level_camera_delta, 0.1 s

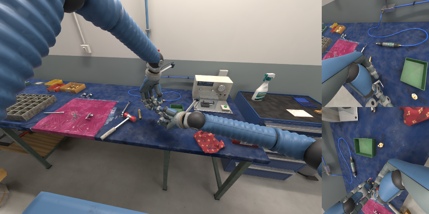R -24 481 609, -80 -3 60, 16 95 26, 4, tips 26 54 198, 29 94 200, 11 73 100, -18 69 90. L -30 467 659, 27 93 -26, 67 -37 -65, 24, tips 26 -50 198, 37 -100 200, 8 -100 200, -22 -100 194. Camera 640, 0 59 80, 100 0 0

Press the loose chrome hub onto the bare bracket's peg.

R505503496500500500497t501509498i502488496m500500500r500500500 L493487507500500500501t500501500i500500500m500500500r500501500
